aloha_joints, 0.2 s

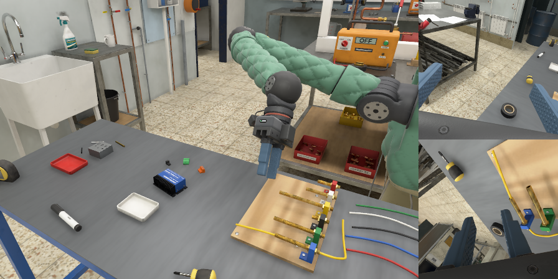R joints -16 108 27 129 -97 52 -24, 670 -392 163, 64 16 -75, -76 25 -60, 32. L joints 58 25 -19 109 -112 67 -7, 839 90 318, 59 -79 -17, -81 -58 -10, 110. Torso joints 474. Camera 1191 -176 566, -70 -51 -49, -58 81 -2
[1.020, 0.433, -0.339, 1.905, -1.954, 1.169, -0.115, 1.00, -0.274, 1.879, 0.467, 2.257, -1.685, 0.915, -0.419, 0.29, 0.474]

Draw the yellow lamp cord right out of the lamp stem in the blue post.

[1.020, 0.433, -0.339, 1.906, -1.954, 1.170, -0.114, 1.00, -0.356, 2.014, 0.473, 2.219, -1.638, 0.904, -0.463, 0.30, 0.474]
